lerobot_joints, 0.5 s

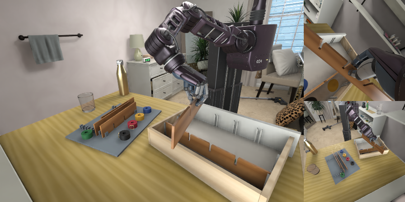R joints 9 115 -52 64 -4 73 77, 294 -577 202, 4 4 -100, 77 63 5, 2, tips 13 32 104, 19 47 106, 5 46 105, -9 36 47, -18 35 43. Torso joints 704. Base. Camera 631 -861 391, -85 36 -39, 41 91 -7
{"j1.pos": 8.5, "j2.pos": 115.3, "j3.pos": -51.9, "j4.pos": 64.1, "j5.pos": -3.7, "j6.pos": 72.6, "j7.pos": 77.4, "grip.pos": 2, "thumb_x.pos": 12.8, "thumb_y.pos": 32.1, "thumb_z.pos": 104.3, "index_x.pos": 19.3, "index_y.pos": 46.7, "index_z.pos": 105.5, "middle_x.pos": 5.3, "middle_y.pos": 46.0, "middle_z.pos": 105.2, "ring_x.pos": -9.0, "ring_y.pos": 36.1, "ring_z.pos": 47.2, "little_x.pos": -18.3, "little_y.pos": 34.7, "little_z.pos": 42.6, "t1.pos": 703.9, "forward.pos": 0.0, "left.pos": 0.0, "turn_left.pos": 0.0}

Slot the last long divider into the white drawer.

{"j1.pos": 17.6, "j2.pos": 126.0, "j3.pos": -66.4, "j4.pos": 94.9, "j5.pos": 9.0, "j6.pos": 32.9, "j7.pos": 86.4, "grip.pos": 0, "thumb_x.pos": 13.4, "thumb_y.pos": 42.7, "thumb_z.pos": 100.5, "index_x.pos": 18.3, "index_y.pos": 41.5, "index_z.pos": 103.7, "middle_x.pos": 4.9, "middle_y.pos": 41.6, "middle_z.pos": 103.1, "ring_x.pos": -8.7, "ring_y.pos": 35.9, "ring_z.pos": 47.0, "little_x.pos": -18.0, "little_y.pos": 34.7, "little_z.pos": 42.6, "t1.pos": 703.9, "forward.pos": -0.1, "left.pos": -0.1, "turn_left.pos": 0.0}
